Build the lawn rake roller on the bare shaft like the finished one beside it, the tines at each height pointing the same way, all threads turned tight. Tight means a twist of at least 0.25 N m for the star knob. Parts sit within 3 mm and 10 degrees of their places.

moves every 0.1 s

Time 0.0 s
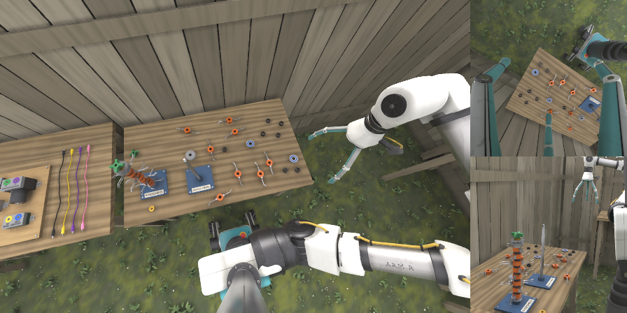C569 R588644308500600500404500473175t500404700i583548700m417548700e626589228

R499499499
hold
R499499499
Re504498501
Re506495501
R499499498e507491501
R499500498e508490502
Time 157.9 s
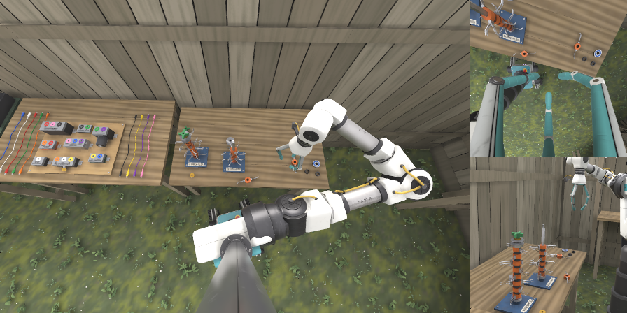C569 R563689319500600500596500471049t500469700i526516700m474515700e639641278

B499510434
B499509440
B500508447
B500507454
B500506463
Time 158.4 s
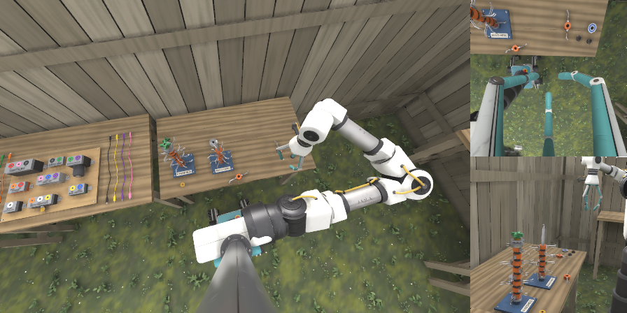C569 R563689319500600500596500471049t500469700i526516700m474515700e639641282

B499505471
B500503480
B500502490
hold
hold
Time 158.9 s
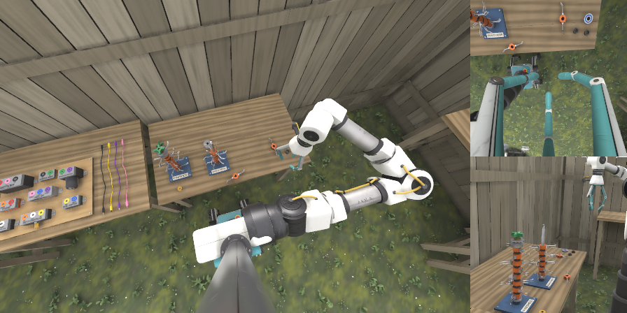C569 R563689319500600500596500471049t500469700i526516700m474515700e639641282

hold
R502508505
R506518513t500503500i498499500m502499500
R512533522500499500500t500504499i495497499m506497499
R516544529500498500500t500502500i498499500m502499500
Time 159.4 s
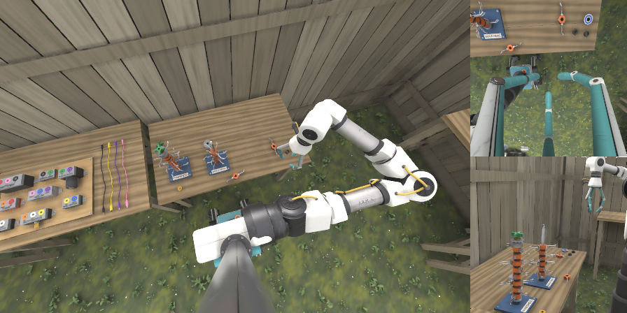C569 R565694323500600500596500471044t500472699i525515699m476514700e640639279

R519552534
R521555536501498500500m498501500
R521557536501498500500i501500500
R522557536501497500500
R521558536
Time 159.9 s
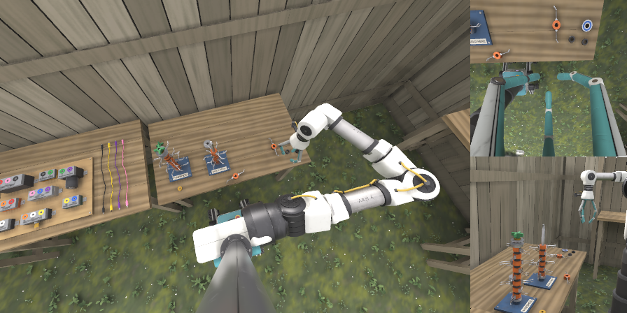C569 R572713336500600499596500473044t500472699i524514700m476514699e639639279

R521558536501497499500
R521558536
R521558535501497500500
R521558535
R521559535501497500500
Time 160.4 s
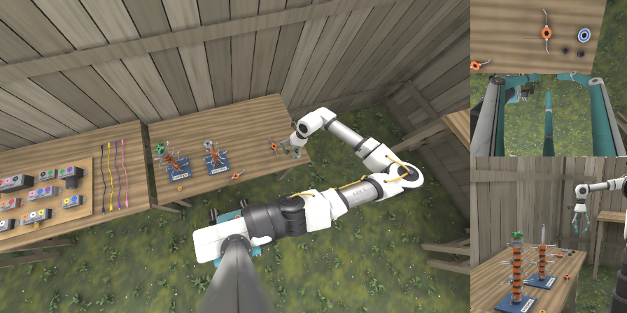C569 R582739352499600499597500477044t500472699i525514700m476514699e638647286

R521559534
R520559534501498499500
R519560532501498499500
R518559530
R514553524
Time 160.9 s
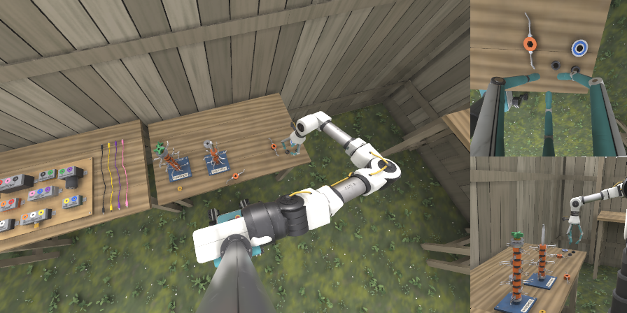C569 R589761364500600499598500480044t500472699i525514700m476514699e634661294

R510543518
R506528510
hold
R500505500501499500500
hold
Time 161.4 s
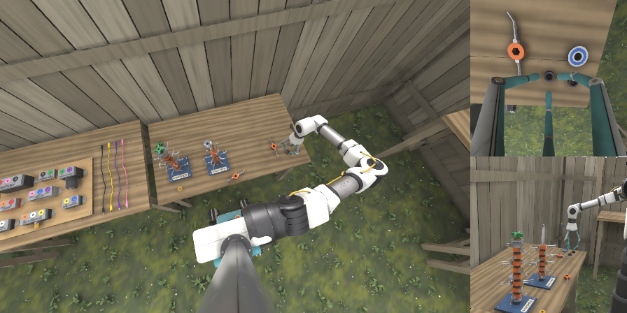C569 R593775370500600500598500481044t500472699i525514700m476514699e632668298

hold
R499498499
R500500499
R500509499
R501519498
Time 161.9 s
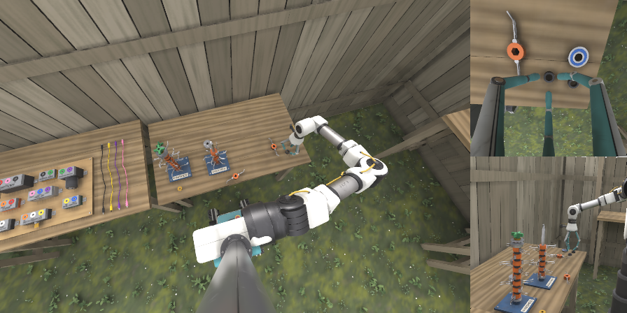C569 R593776370500600500598500481044t500472699i525514700m476514699e632668298

R501528498
R501529499
R500522499
hold
hold
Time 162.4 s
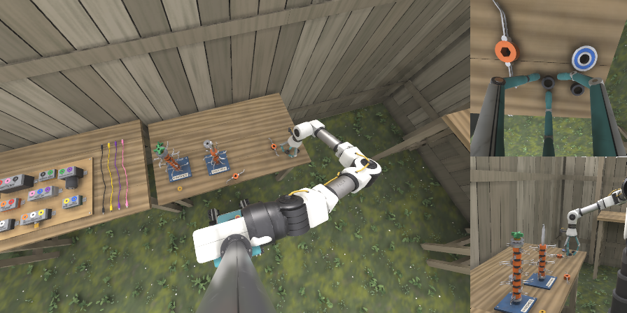C569 R594786370500600500598500481044t500472699i525514700m476514699e630673299

R499500498t500503500i498499500m502499500
R499500498t500508500i493496500m507496500
Rt500502500i498499500m502499500
Rt500506498i492495498m508495498
R499499499t500504500i497498500m502498500
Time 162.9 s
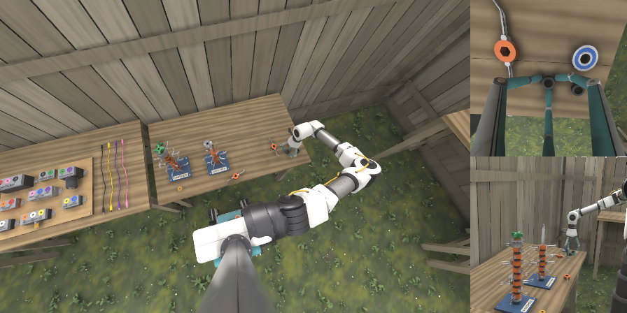C569 R594786370500600500598500481029t500478698i518510699m482510698e630673299

Rt500504500i496498500m503498500
Rt500498501i500500501m500500501
Rt500502499i495497498m506497498
Rt500507497i490494496m511494496
Rt500509497i488493496m512493496
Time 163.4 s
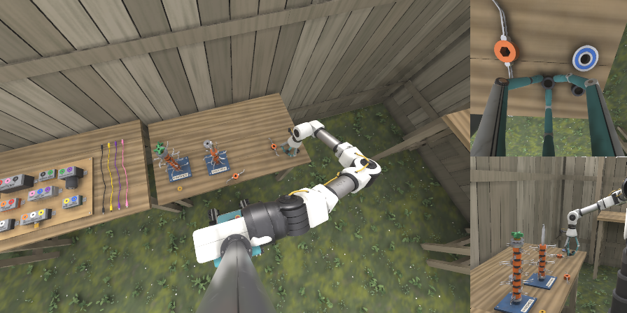C569 R594786370500600500598500481026t500480699i516509699m484509699e630673299

hold
hold
Ri489494496m511494496
hold
R501498498
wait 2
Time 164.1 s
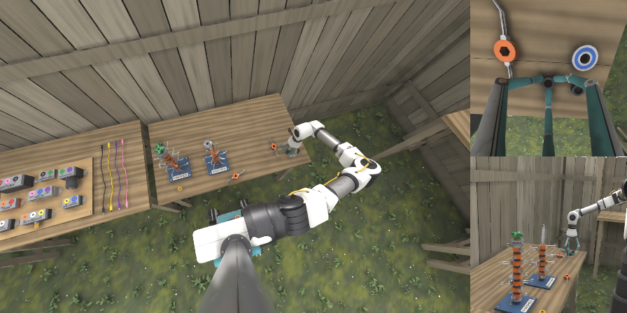C569 R594786370500600500598500481025t500480698i516509698m484509698e630673299

hold
hold
R497486498
R493472497
R483454496
R473443495
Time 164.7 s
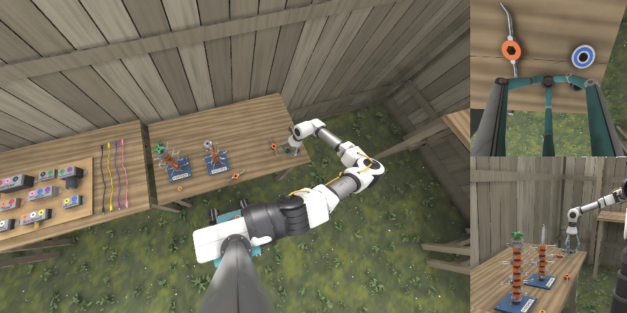C569 R592780369500600500598500481025t500480698i516509698m484509698e631670298

R463438493
R457438492
R451440491
R448443490e494498513
R445445490
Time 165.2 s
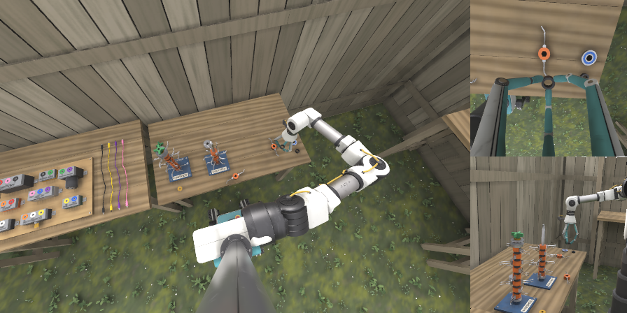C569 R575756367500600500598500481025t500480698i516509698m484509698e631666300

R444447489
R442449489
R441450488
R439451488
R438452488
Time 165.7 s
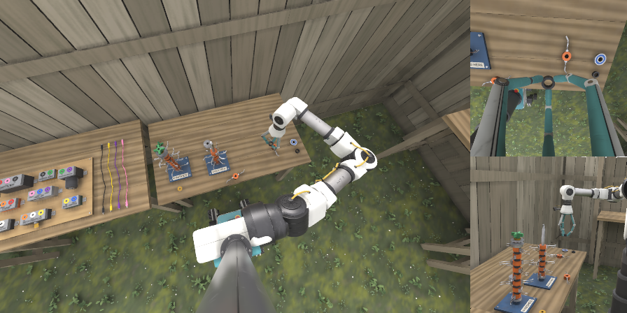C569 R555738363500600500598500481025t500481698i516509698m484509698e624670310

R437454488
R437456488e459505544
R436457488e458491545
R435458488e457477545
R434459488e455466544
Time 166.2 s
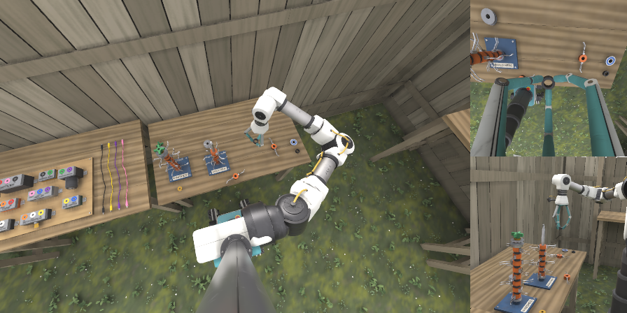C569 R528720359500600500598500481025t500481698i516509698m484509698e608670329

R433461487e453459541
R433463487e452453537
R432465487e449449533
R431468487e445452529
R430470487e439464526
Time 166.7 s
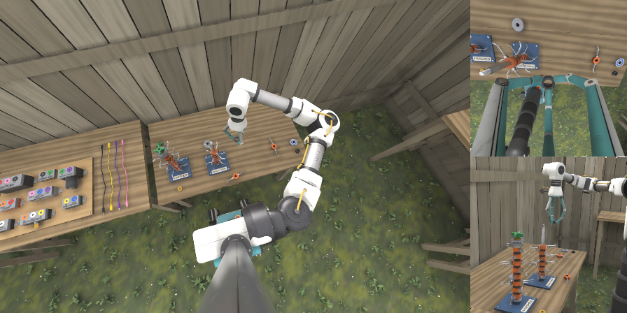C569 R502705354500600500598500481025t500480698i516509698m484509698e587653344

R428474486e439466521
R429480486e437470517
R437487487e444475512
R448495489e454487508
R466498493e471494505
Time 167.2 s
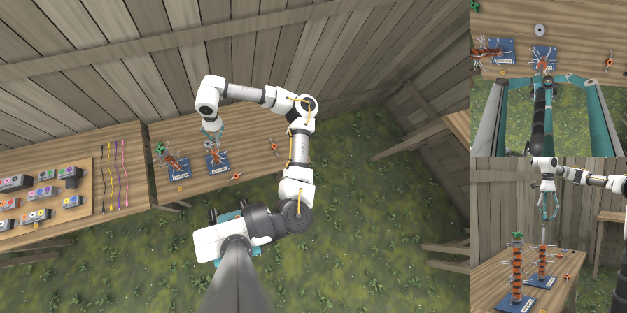C569 R477698350501600500598499481025t500481698i516509698m484509698e563641351

Re486500502
hold
hold
hold
hold
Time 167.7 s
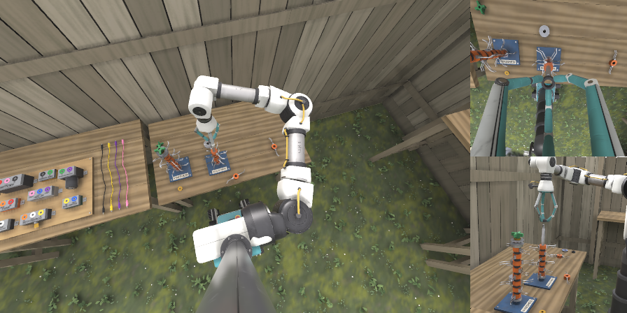C569 R472699349500600500598500481025t500481698i516509698m484509698e560641352

hold
R499508499
R499517500t500507498m512495496
R499527500
R499531500
R499536499
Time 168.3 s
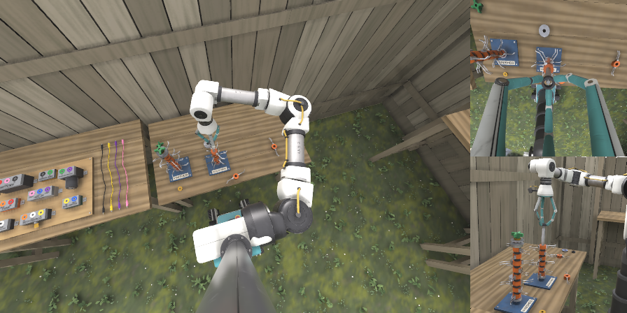C569 R472704349500600500598500481025t500481698i516509698m484509698e560645352

R499539499
R499547498
R499554499
R500551498
R500541499t500505499i491496497m509495497
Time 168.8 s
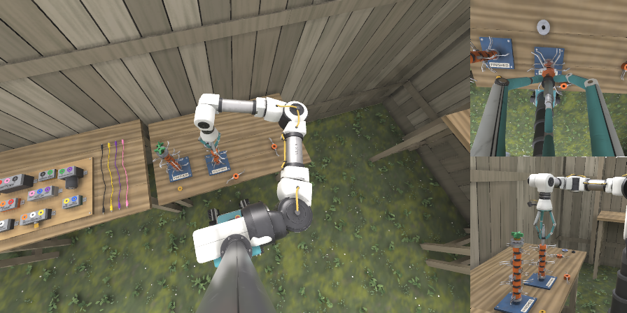C569 R472724349500600500598500481025t500481698i516509698m484509698e560654352

R500526498t500502500i497498499m503498499
Rt500499500i501500500m499500500
R499505499t500499500i501501500m499501500
R499501499t500498500i502501500m499501500
R499500499t500498500i502501500m498501500
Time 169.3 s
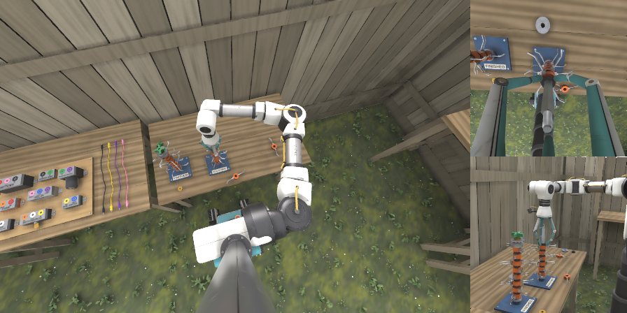C569 R472731349500600500598500481029t500479699i518510699m482510699e561658352

Rt500495500i505503500m495503500
Ri505503500m494503500
Rt500496501i505503501m495503501
hold
hold
Rt500499500
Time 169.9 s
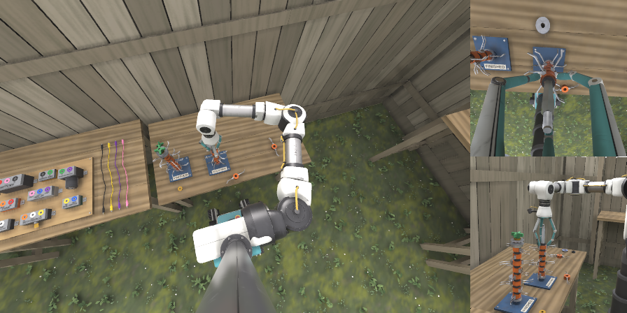C569 R472731349500600500598500481043t500472700i524514700m476514700e561658352

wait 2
R504489504
R511480510t500498500i502502500m498501500
R524475523t500496500i504503500m496502500
R537479531
R551493525501498502500i502501500
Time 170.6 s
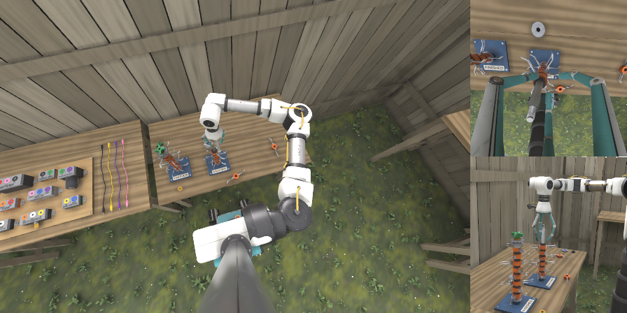C569 R477726354500600500598500481050t500469700i527516700m473515700e567655351

R559509509501495504500
R559524487502493507500
R554534470502491509500e577517465
R546541459501490511500e573518460
R539544452501489511500
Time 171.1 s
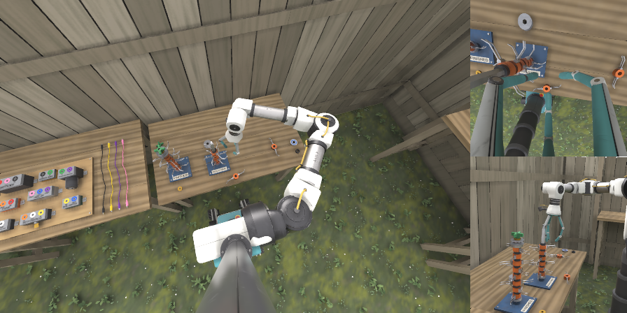C569 R499734352490599502599510490052t500468700i528516700m472516700e594660340

R532547449500490510500
R526548447500492508500
R520551447500494505500
R513553449
R501557456
